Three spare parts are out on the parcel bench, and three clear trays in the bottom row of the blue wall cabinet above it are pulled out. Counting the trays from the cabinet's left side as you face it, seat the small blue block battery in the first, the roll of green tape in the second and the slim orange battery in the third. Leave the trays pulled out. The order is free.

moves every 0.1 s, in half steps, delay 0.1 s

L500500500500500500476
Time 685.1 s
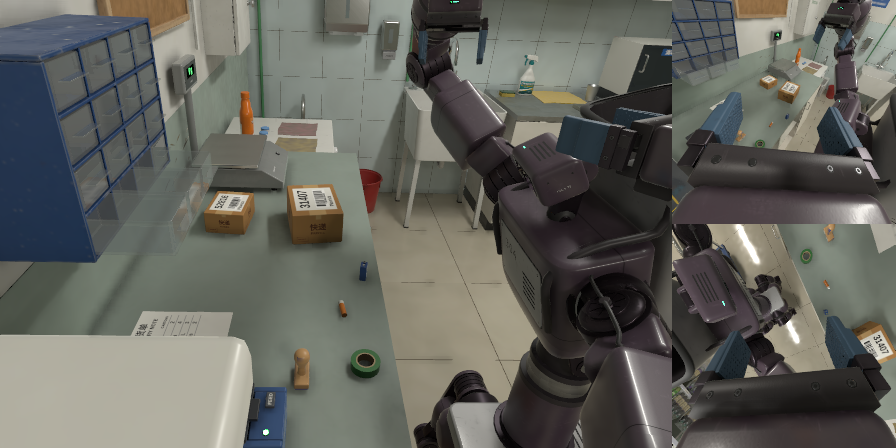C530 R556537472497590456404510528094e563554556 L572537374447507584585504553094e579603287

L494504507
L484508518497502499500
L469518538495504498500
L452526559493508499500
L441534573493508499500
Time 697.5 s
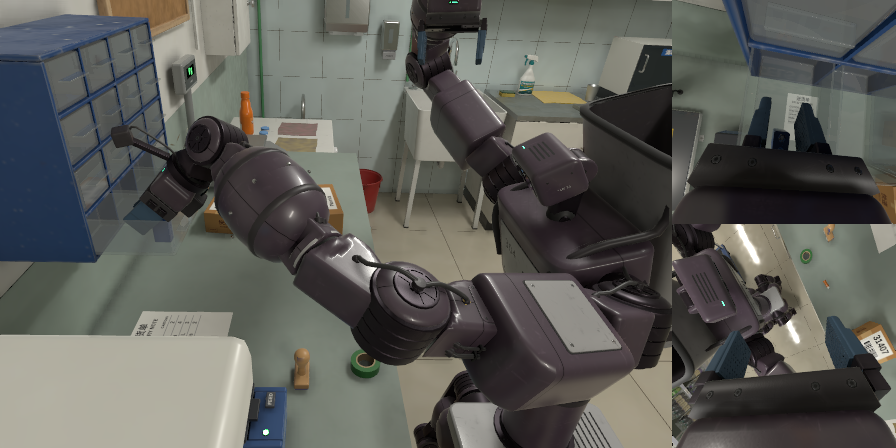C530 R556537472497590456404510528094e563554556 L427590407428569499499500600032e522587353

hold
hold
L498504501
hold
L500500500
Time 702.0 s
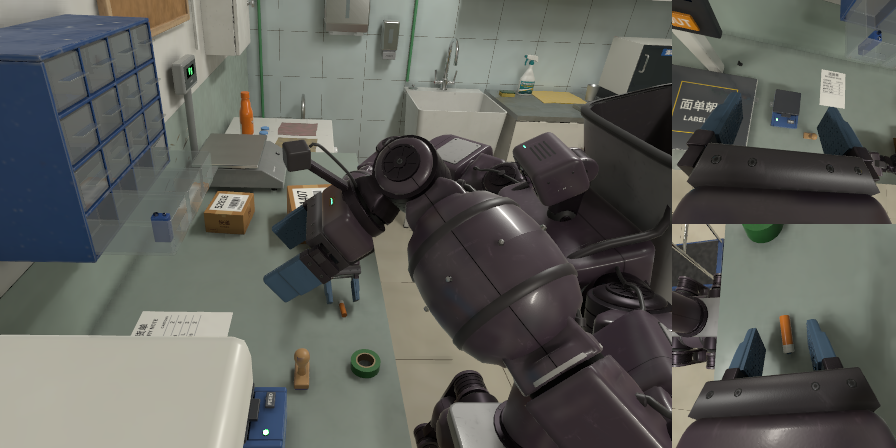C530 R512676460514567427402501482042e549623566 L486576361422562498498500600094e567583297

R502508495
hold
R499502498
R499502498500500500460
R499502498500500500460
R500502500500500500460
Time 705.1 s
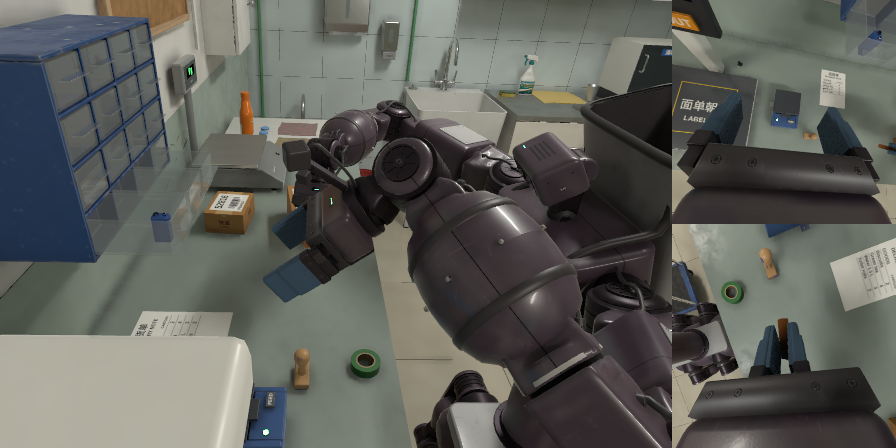C530 R490625457486578440402495517013e543594560 L486576361422562498498500600094e567583297

R430410494511522504500
R430410494511522504500e476450452
R430410494511524506500
R431408494511524506500
R431410494511522504500
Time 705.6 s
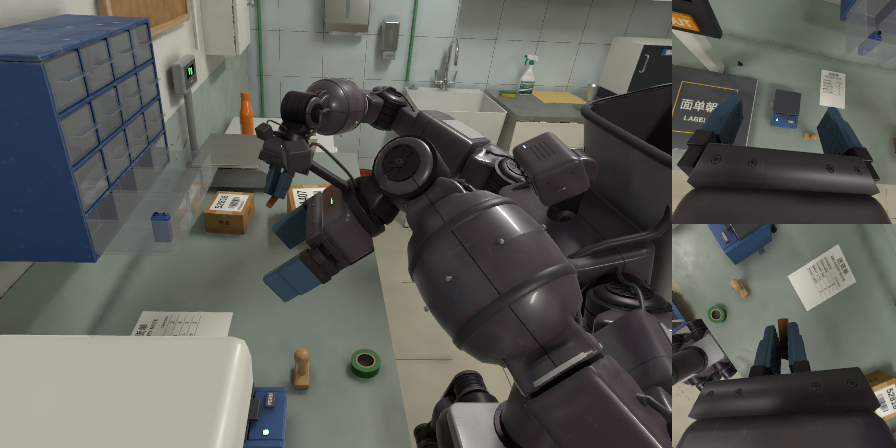C530 R470598456470583454408488538013e535579545 L486576361421562498498500600094e568583297

R429412493511522504500
R423416495511522504500
R421420494511522506500
R415434496511522506500
R409450497511524506500
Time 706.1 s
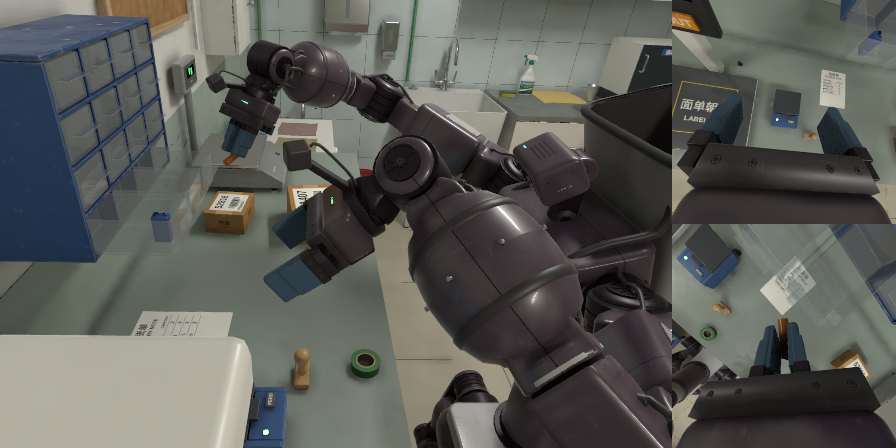C530 R452579454461586467416482552013e530571529 L486576361421562498498500600094e568583297

R407470498511524504500
R413488497511520504500
R434500499509514505500
R457504502506510504500
R479504503
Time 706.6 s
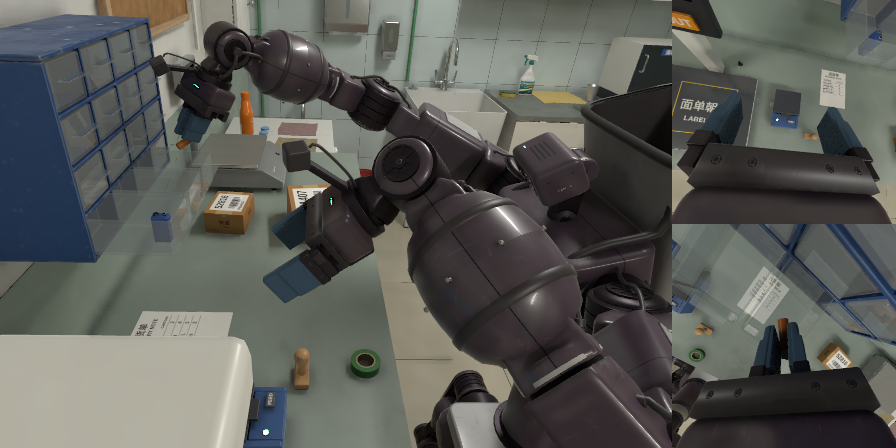C530 R431573454454587482427475564013e524567500 L486576361422562498498500600094e567583297

hold
hold
hold
hold
hold
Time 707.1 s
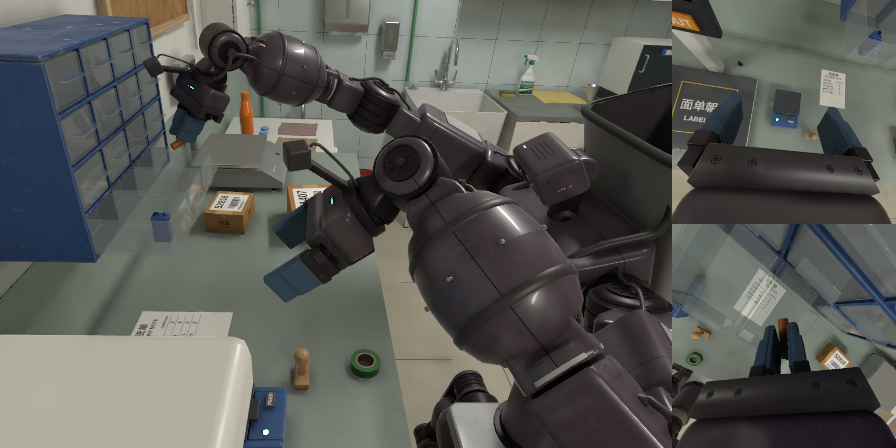C530 R430573454454587482428475564013e524567499 L486576361421562498498500600094e568583297

R495506494498504501500
R488516488494508501500
R484532483492508497500
R485544485493506494500
R489554490497504493500
R492556497498502490500
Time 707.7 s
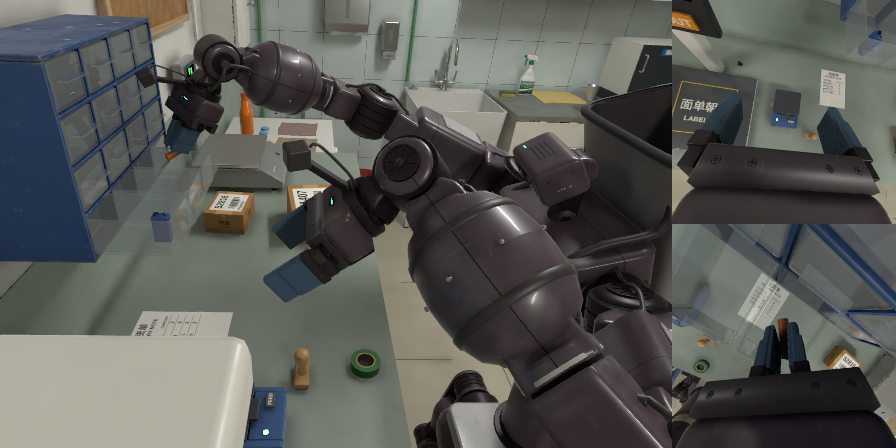C530 R427581451455587481431480569013e521572496 L486576361422562498498500600094e568583297

R496550500500500489500
R496540500500500491500
R497528499
R498516501501500497515
R500508500
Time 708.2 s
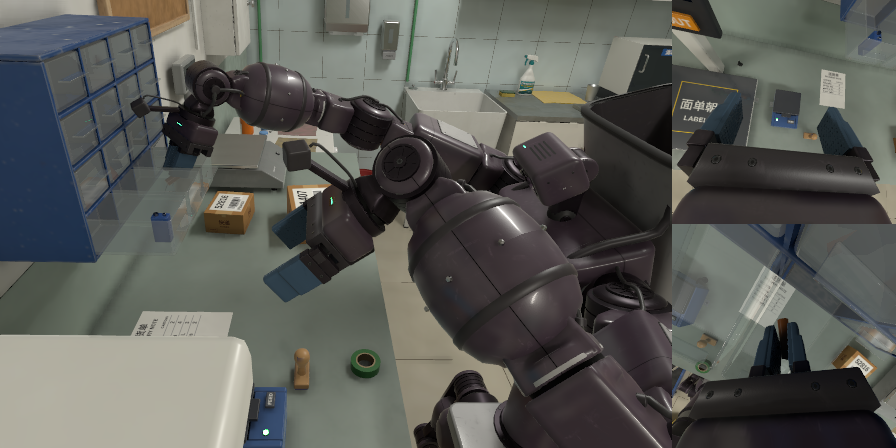C530 R426591451460590481430484570013e520576495 L486576361422562498498500600094e568583297

R499504498499500498500
hold
hold
R501500502
hold
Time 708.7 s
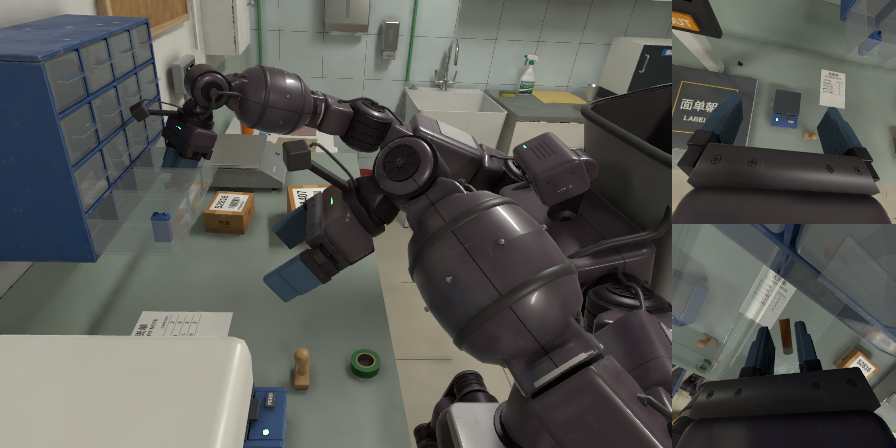C530 R426592451462590480430485570028e520577494 L486576361421562498498500600094e568583297

hold
hold
R502490499501500502500
R502478499500500504500
R504460500500500509500
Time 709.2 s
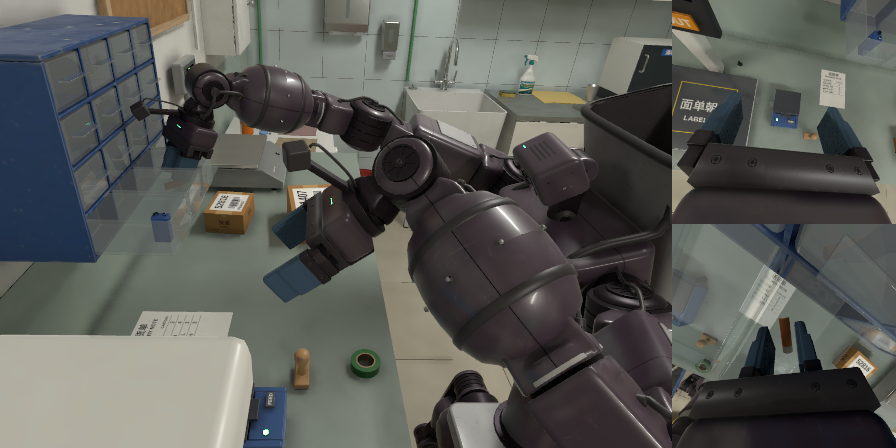C530 R426591451461590481430484570028e520576495 L486576361422562498498500600094e568583297

R508448499500500511500
R515440500499500512500
R526440499499498512500
R548452500496496511500
R571466497493492508500e522472593
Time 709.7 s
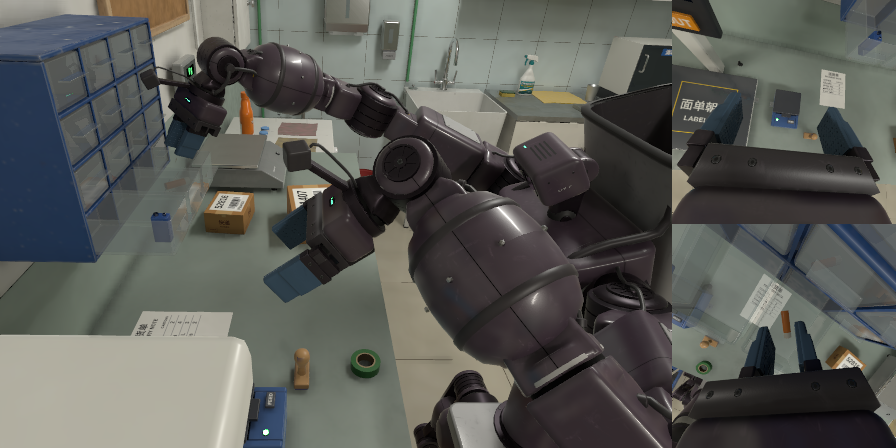C530 R432576451452585479431478569028e524568504 L486576361421562498498500600094e568583297

R587496494490490502500e524488603
R595522488491490500540e524500597
R597548481492490497540e521512587
R594564475492490497540e519516572 Le503494501
R588574471490490498540
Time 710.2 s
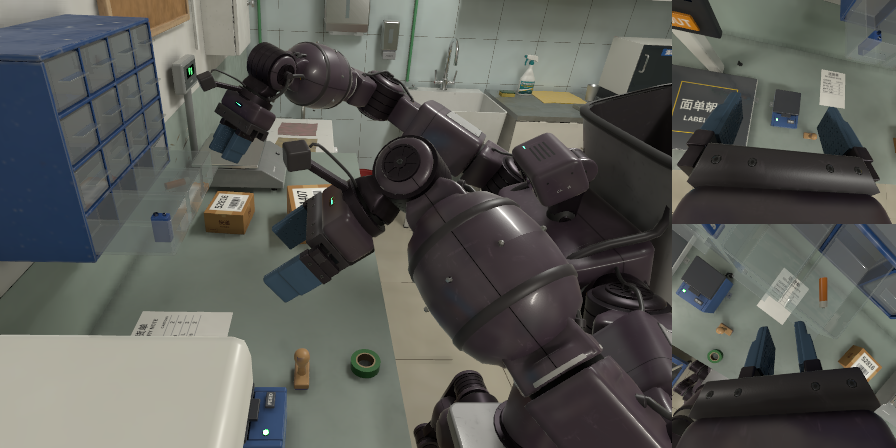C530 R454581447452583470426481565035e529567524 L486576361422562498498500600094e567583297

R583576469490490498540
R581580470492490497530
R580584468492488497500
R581582470490488498500
R582580472490490498500e504522524
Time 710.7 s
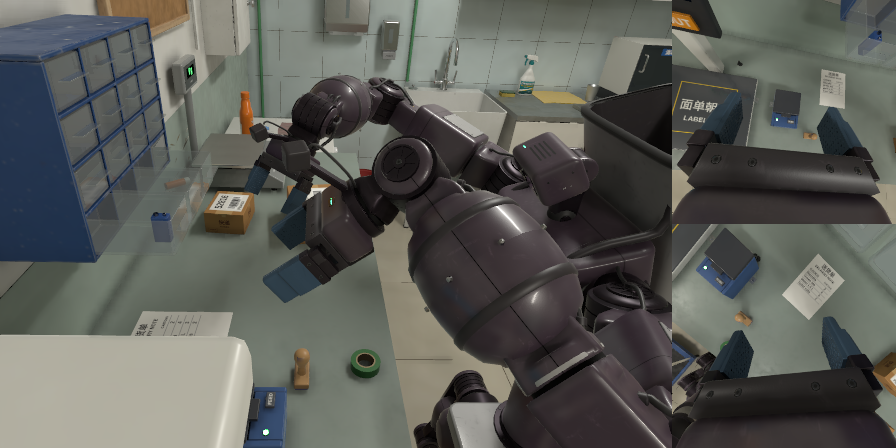C530 R475601440456580459421487559086e532574536 L486577361422562498498500600094e568582297

R581580470493490499500
R580580468493490499500
R578580469490490498500
R579578471490490498500
R579580471493490499500
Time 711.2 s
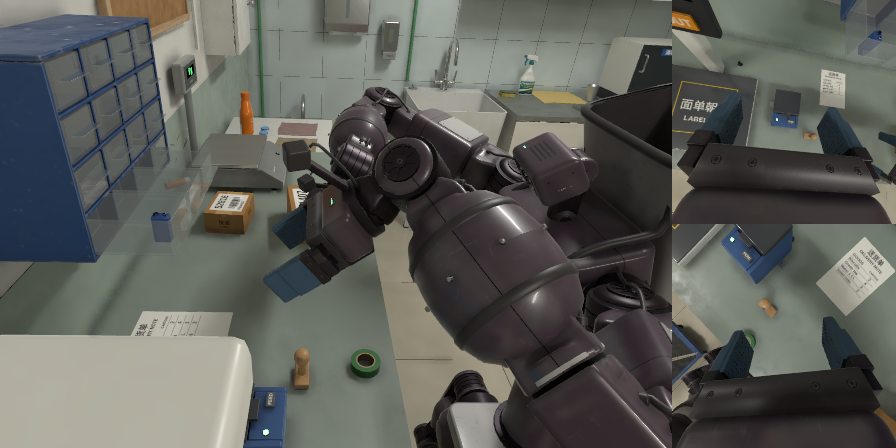C530 R496622432461577450416492553086e532581541 L486576361422562498498500600094e568582297

R579582471493490499500e483538490
R575584471493490499500e479546487
R571586473491490500500e477560484
R566590475491490500500e477576482
R560596477491490500500e479588483
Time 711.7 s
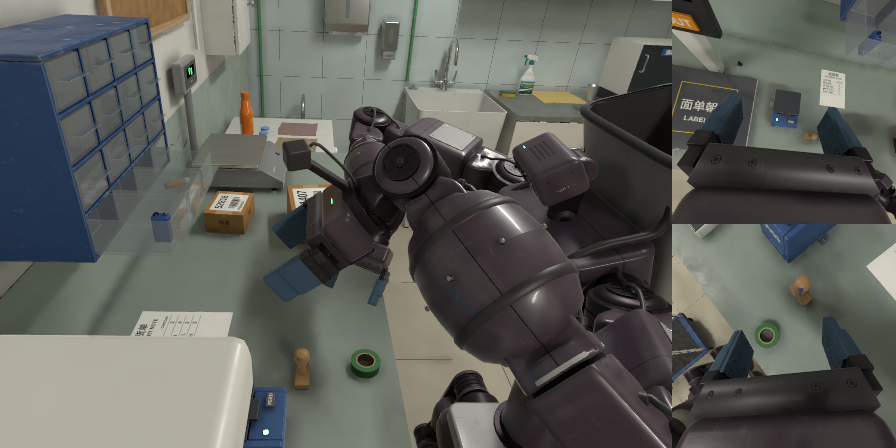C530 R517646424466573440411496545086e526597537 L486576361421562498498500600094e568582297

R547598479491490500500e485596487
R538594481491490500500e491596491
R526576489493490499500
R515552493 L500500500
R504526498497498499500
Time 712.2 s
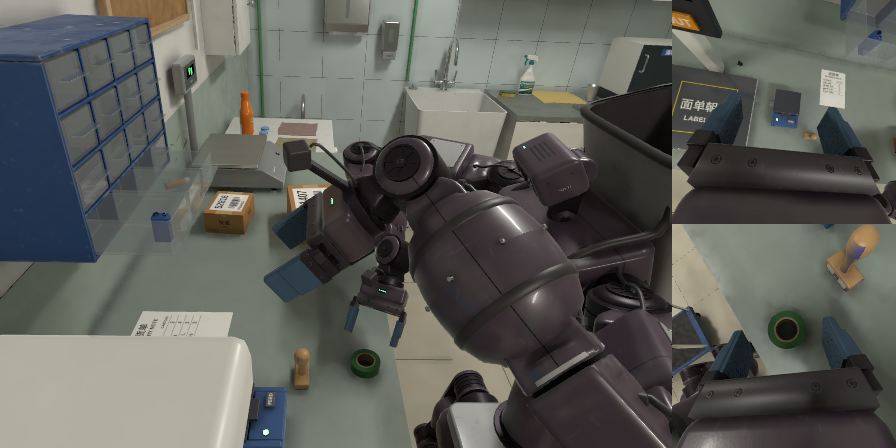C530 R526667420472569433408500538086e523618535 L486576361422562498498500600094e568582297

R502510499
hold
hold
R496512491
R492524482
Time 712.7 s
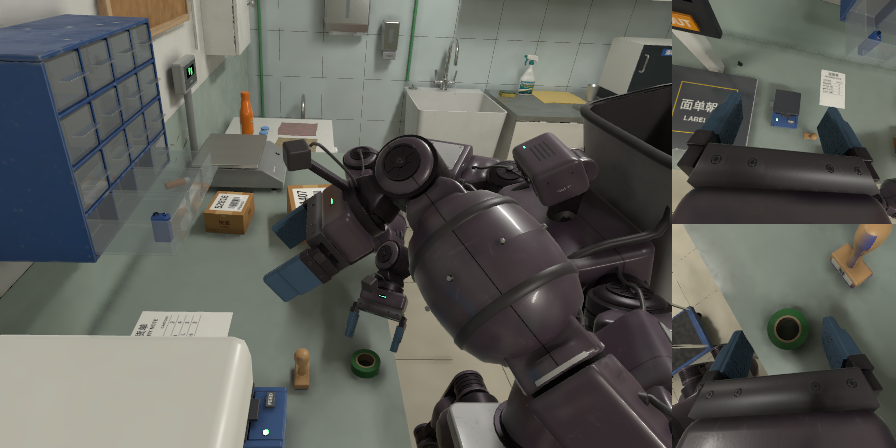C530 R525668419472569433408500538086e524620535 L486576361421562498498500600094e568582297

R489536474500498500500
R486538473e492524473
R491530480
R494516487
R498508496
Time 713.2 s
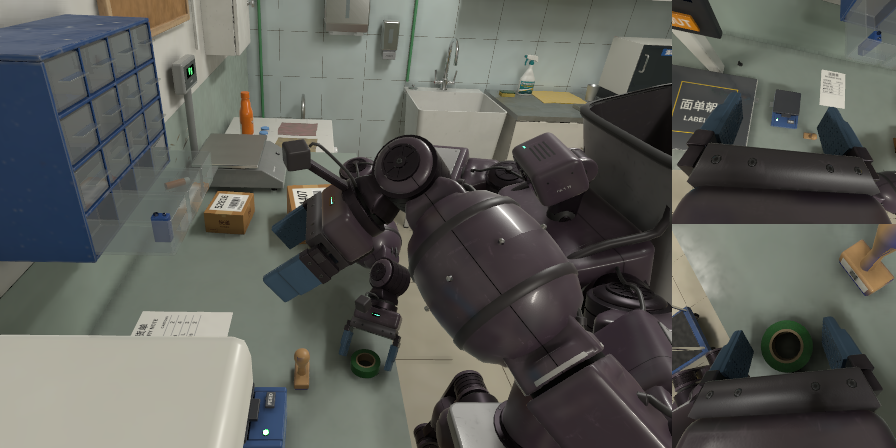C530 R523676414473569432407500537086e522625530 L486576361421562498498500600094e568582297

hold
R500502500
R500500500500500500460
R500500500500500500460
R500500500500500500460
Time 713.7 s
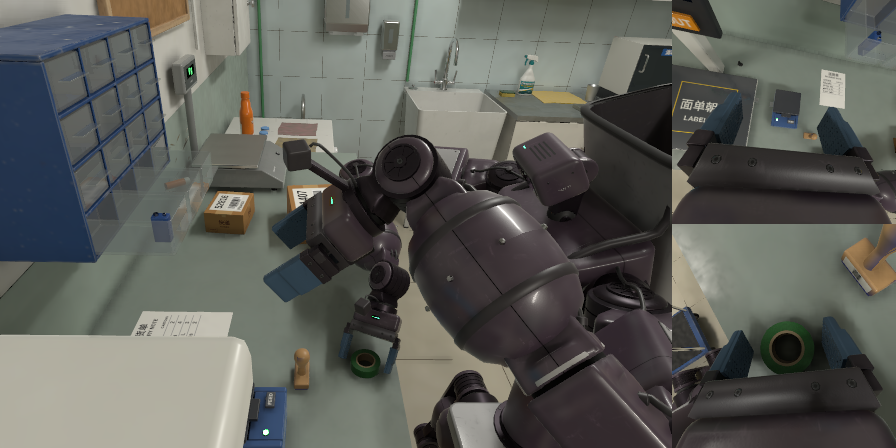C530 R523677413473569432407500537086e522626529 L486576361421562498498500600094e568582297

hold
R500500500500500500460
R500500500500500500460
R500500500500500500490
R500500500500500500490
R500500500500500500490
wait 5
R500488500
R500472500
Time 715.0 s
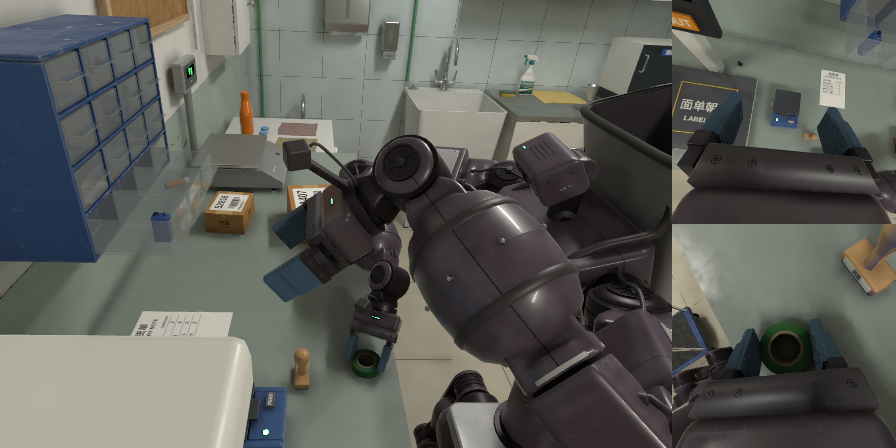C530 R523676413473568432407500537059e522626529 L486576361422562498498500600094e568582297

R500446500503500501500
R498426501504498505500e490426493
R491408500508496507500
R483400501510494508500
R469398505513492509500e506388499
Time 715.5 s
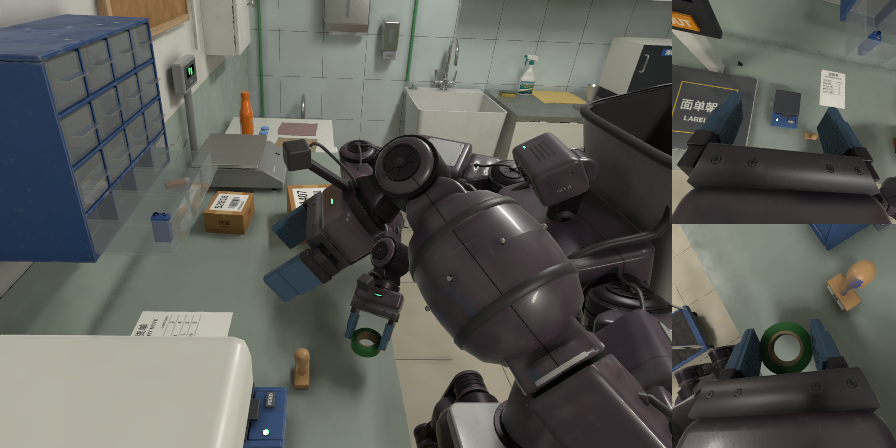C530 R521657414471571435407494535059e520607528 L486576361421562498498500600094e568582297

R455402507511492510500e512390503
R444406508510494508500e518402505
R436412509510496508500e520420506
R430414510510494508500e521430504
R430414510511494510500
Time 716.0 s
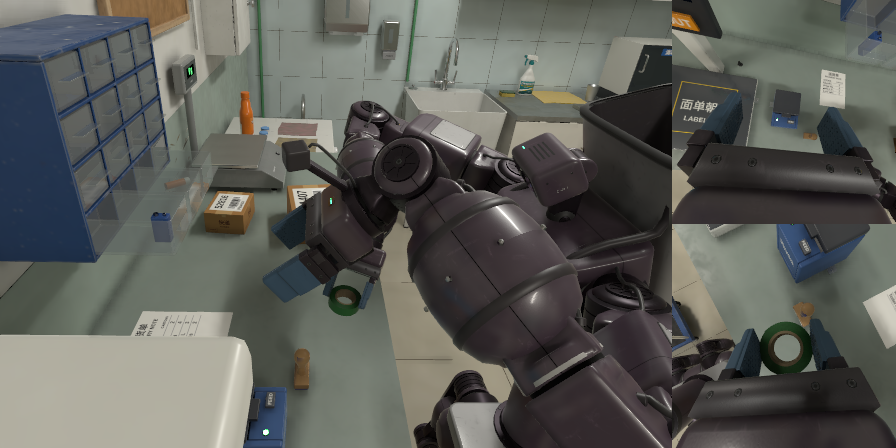C530 R508635416469574440406484529059e524587529 L486576361422562498498500600094e568582297

R430416510511494510500
R428418510511494510500
R429418512511494510500
R431414511511494510500
R430414510511494510500
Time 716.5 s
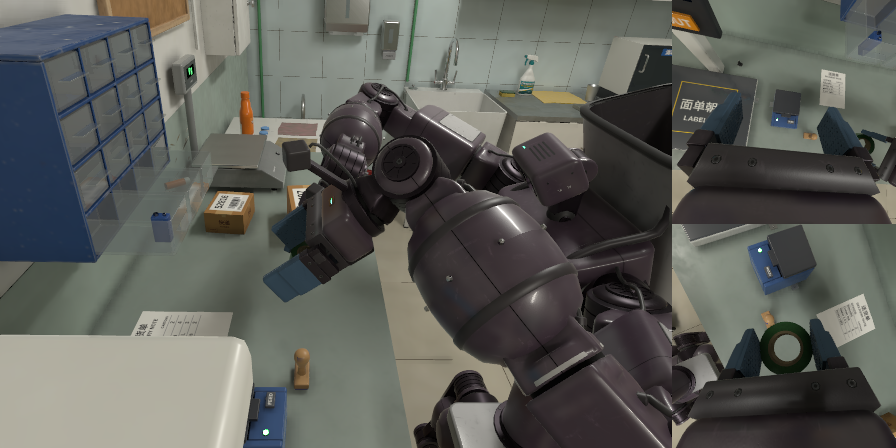C530 R490613419466577446406473522059e527575529 L486576361421562498498500600094e568582297

R427418509511494510500e503472477
R428418510511494510500
R430416510511494510500
R430414510509494511500
R427418509509494511500
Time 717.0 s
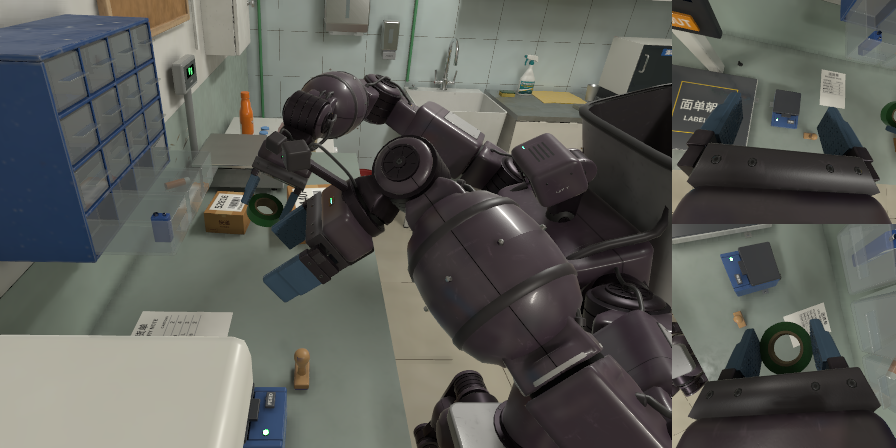C530 R471591421462579452408463513059e527569522 L486576361421562498498500600094e568583297

R423422508511494510500
R418430508511494510500
R413442506511494510500
R410456505511496510500
R411474503511496510500
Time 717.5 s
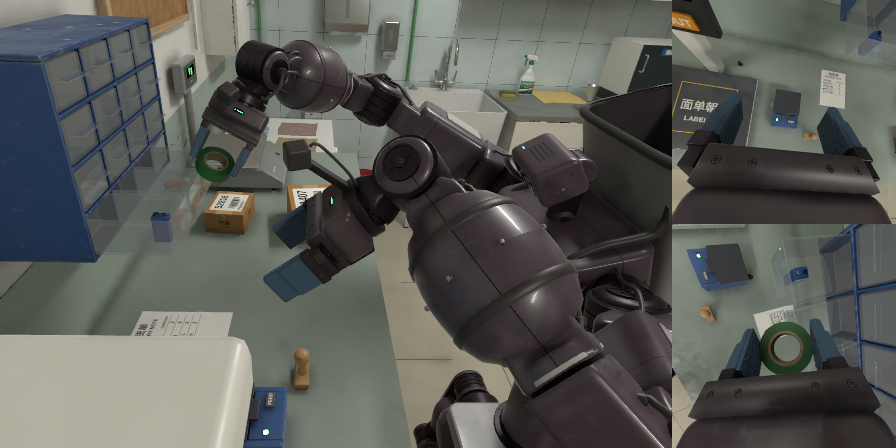C530 R448572424458580458411454503059e525565502 L486576362421562498498500600094e568583297

R418488502509496511500
R437500502508496507500
R459504501505498506500
R480504500
hold
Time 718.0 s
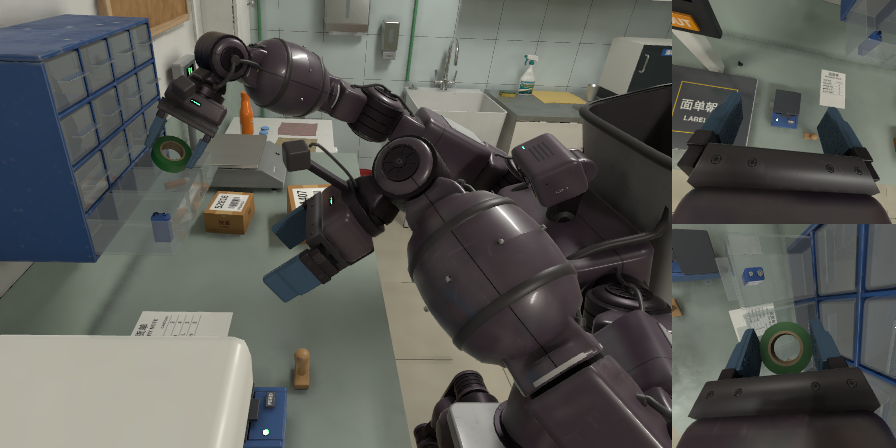C530 R434571424454580461414449497059e524568485 L486576361421562498498500600094e568583297

R498502501
hold
R499500498 L500500500
R500496500 L502496499
R503494501e496500502 Le496504500
Re492504510 L503496501e487514501
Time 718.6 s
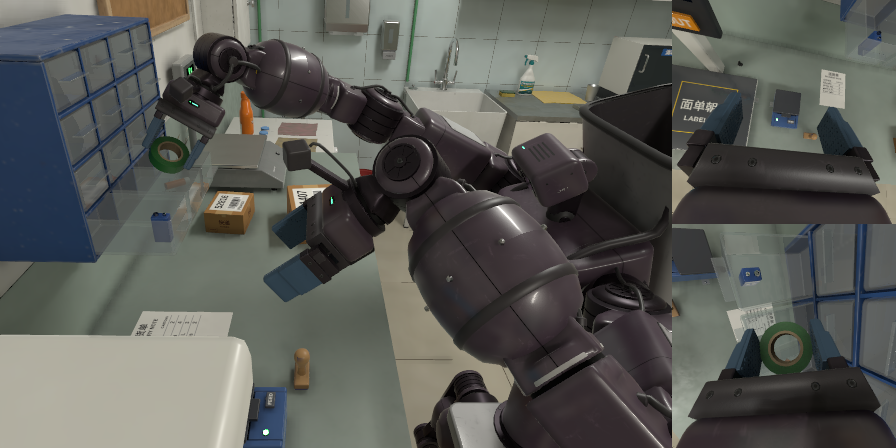C530 R434571424454580461414449497059e524568484 L486576361422562498498500600094e568583297

R500498500e484510514 Le478524501
Re481512515 Le474530501
Re479516516 L500496500e470534501
Re479516516 Le466536502
Re477520512 Le460538505
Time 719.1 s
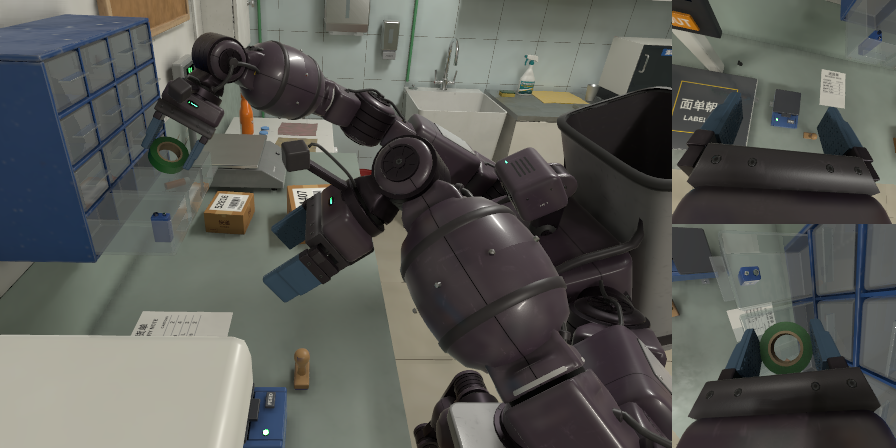C530 R434571424454580461414449497059e519572489 L486576361422562498498500600094e560591297

R502498499e476524511 Le457540506
R497502499e477524508 L497502499e455540507
Re480522505 L500502500e455538507
R502498499e483520501 Le459534507
R502498499e487516499 L500500500e467526508
